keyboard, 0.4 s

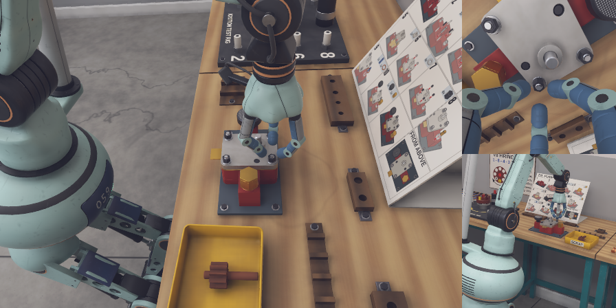R 42 441 439, 0 100 1, 92 -1 38, 21, tips 0 -19 147, 16 10 147, -16 10 147. Base. Camera 1359, -5 72 69, 100 7 0

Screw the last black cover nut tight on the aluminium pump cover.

> f16 e15
